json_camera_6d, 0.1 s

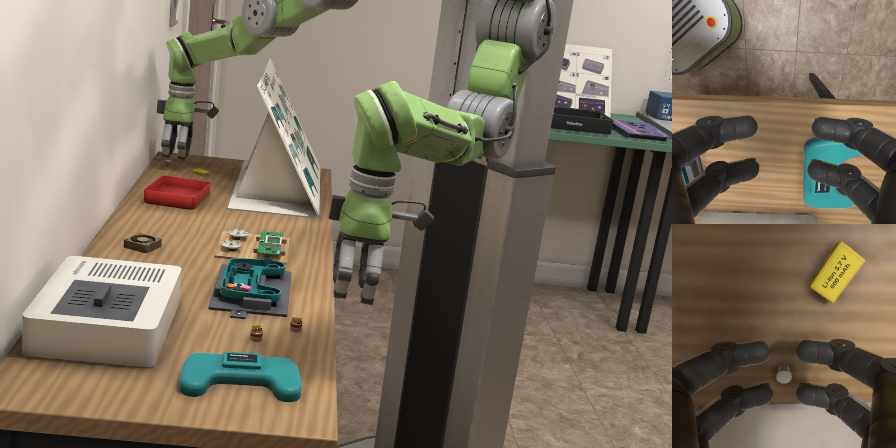R -381 -156 2215, -13 95 30, 0 30 -95, 17, tips 18 -17 130, 18 16 130, -18 17 130, -18 -17 131. L 20 96 1287, -17 94 30, 2 31 -95, 38, tips 18 27 131, 18 -27 130, -18 -27 130, -18 27 130. Base. Camera 1380, 11 -95 -30
{"right": {"position": [-0.381, -0.156, 2.215], "rotation": [0.991, 0.126, 0.043, 0.003, 0.299, -0.954], "gripper": 0.017, "thumb": [0.018, -0.017, 0.130], "index": [0.018, 0.016, 0.130], "middle": [-0.018, 0.017, 0.130], "ring": [-0.018, -0.017, 0.131]}, "left": {"position": [0.020, 0.096, 1.287], "rotation": [0.985, 0.161, 0.070, 0.017, 0.307, -0.952], "gripper": 0.038, "thumb": [0.018, 0.027, 0.131], "index": [0.018, -0.027, 0.130], "middle": [-0.018, -0.027, 0.130], "ring": [-0.018, 0.027, 0.130]}, "base": [0.000, 0.000, 0.000]}

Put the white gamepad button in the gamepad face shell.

{"right": {"position": [-0.382, -0.146, 2.218], "rotation": [0.991, 0.130, 0.043, 0.002, 0.301, -0.954], "gripper": 0.017, "thumb": [0.018, -0.017, 0.131], "index": [0.018, 0.017, 0.130], "middle": [-0.018, 0.017, 0.130], "ring": [-0.018, -0.017, 0.130]}, "left": {"position": [0.020, 0.096, 1.287], "rotation": [0.984, 0.161, 0.070, 0.017, 0.307, -0.951], "gripper": 0.038, "thumb": [0.018, 0.027, 0.131], "index": [0.018, -0.027, 0.130], "middle": [-0.018, -0.027, 0.130], "ring": [-0.018, 0.027, 0.130]}, "base": [0.000, 0.000, 0.000]}
